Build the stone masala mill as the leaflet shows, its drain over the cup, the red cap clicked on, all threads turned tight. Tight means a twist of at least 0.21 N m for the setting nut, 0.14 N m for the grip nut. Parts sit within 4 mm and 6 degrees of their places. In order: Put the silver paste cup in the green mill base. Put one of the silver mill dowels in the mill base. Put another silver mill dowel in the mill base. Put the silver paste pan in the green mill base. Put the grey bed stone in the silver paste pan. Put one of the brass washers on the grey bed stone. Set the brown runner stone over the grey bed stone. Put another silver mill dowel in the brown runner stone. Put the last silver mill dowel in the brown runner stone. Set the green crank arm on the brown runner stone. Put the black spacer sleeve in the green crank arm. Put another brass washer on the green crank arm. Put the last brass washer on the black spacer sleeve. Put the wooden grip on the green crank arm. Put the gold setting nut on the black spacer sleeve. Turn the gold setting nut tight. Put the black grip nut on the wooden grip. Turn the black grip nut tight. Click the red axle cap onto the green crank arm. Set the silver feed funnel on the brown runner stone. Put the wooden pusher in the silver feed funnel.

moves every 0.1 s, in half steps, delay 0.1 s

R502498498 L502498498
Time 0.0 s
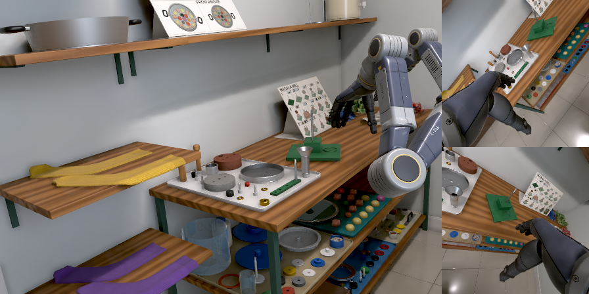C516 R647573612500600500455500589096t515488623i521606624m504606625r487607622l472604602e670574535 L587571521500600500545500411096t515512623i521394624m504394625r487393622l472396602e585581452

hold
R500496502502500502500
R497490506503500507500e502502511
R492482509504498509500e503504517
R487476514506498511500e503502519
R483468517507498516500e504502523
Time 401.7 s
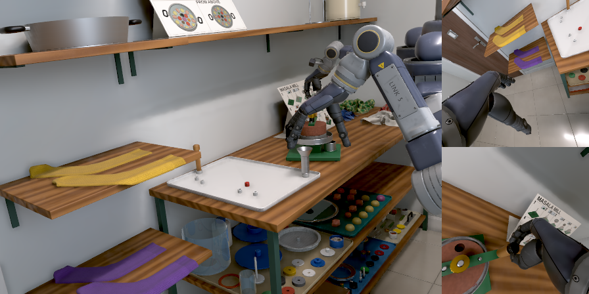C516 R599582707499600500454500589017t506530623i524560625m507565625r490543556l478542551e680548649 L549565470500600500593500464096t515512623i521394624m504394625r487393622l472396602e593575418

R508496501500548498500
R502498498500536500500t519530488i497486495m499487494
R500498498500524500500
R492496497500516500500t517529488i497483493m500496498e480488507
R492498497500516500500e480486507
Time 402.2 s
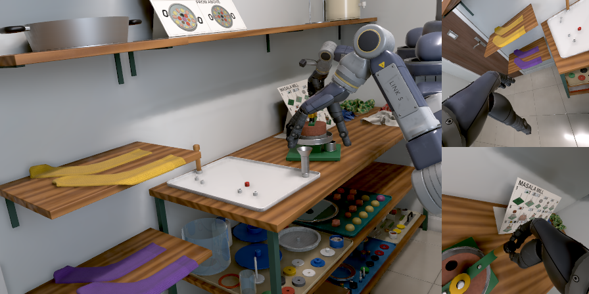C516 R601582708500600501487499599013t511532624i524564626m505555622r490543556l478542551e676546651 L549565470500600500593500464096t515512623i521394624m504394625r487393622l472396602e593575418

R491498496500516500500
R491496496498514500500
R491496496498510500500t518529488i497481493m500498500
R491496496500504500500
hold
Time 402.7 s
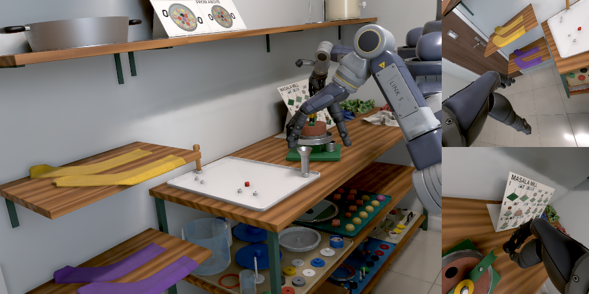C516 R602582708501600500498500600011t511533623i524564625m505554622r490543556l478542551e674545652 L549565470500600500593500464096t515512623i521394624m504394625r487393622l472396602e593575418

Rt517526489i497482493m500496498
R498500498500500500500
hold
hold
R490498498
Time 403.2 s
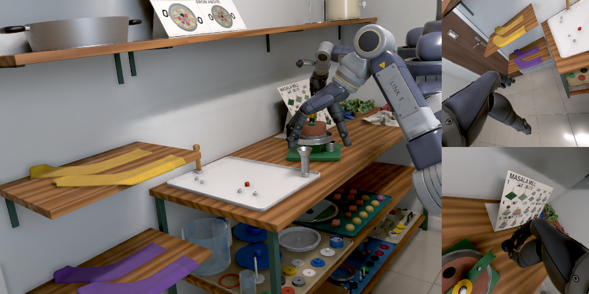C516 R602582708501600501498499600009t514533623i523564625m505551620r490543556l478542551e675545651 L549565470500600500593500464096t515512623i521394624m504394625r487393622l472396602e593575418

Rt511522492i498484495m500501500
R486498497t505509497i499493498m500501500
R480496496500496502500t500499500i500501500
Rt501498500i500502500m500502500
R487498496498494502500t503498500i500503500m500503500
R489498496498462502500t504498500i500504500m500504501
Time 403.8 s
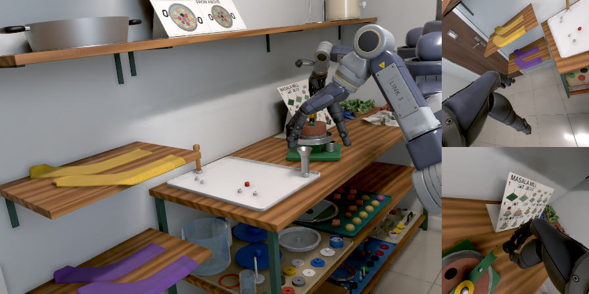C516 R601582708501600500492500600016t512529624i522567625m505553620r490543556l478542551e674545652 L549565470500600500593500464096t515512623i521394624m504394625r487393622l472396602e593575418

R489498496500422502500t504493500i500508500m500515503r500500503l501498503e541518487
R491498494500404502500t503492500i501505500m501519505r500499504l500499503e543512486
R491498494500402502500t501495500i501501500m502521505r500498507l500499503e528514489
R500498498500408500500l501497504
R504498499500410502500m500501501r500500503l501498504
